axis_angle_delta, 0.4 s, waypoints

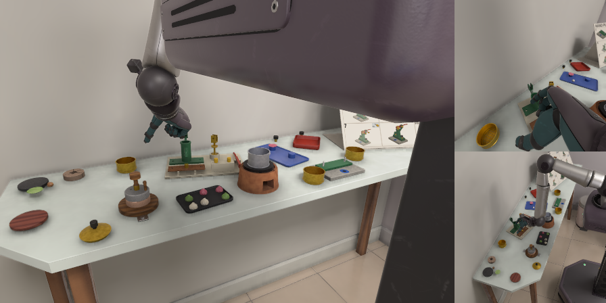R 587 99 127, 55 30 -78, 48 -88 0, 50, tips 15 2 125, 15 91 126, 6 43 75, -10 40 66, -21 39 60. Base. Camera -145 239 352, 85 -39 -36, -42 -91 0

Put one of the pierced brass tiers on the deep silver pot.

position: 5.2 7.3 -4.5; rotation: -0.20 0.18 0.96 0.6; gripper: 5.0; thumb: 0.0 0.0 0.0; index: 0.0 0.1 0.0; middle: 0.0 0.0 0.0; ring: 0.0 0.0 0.0; little: 0.0 0.0 0.0
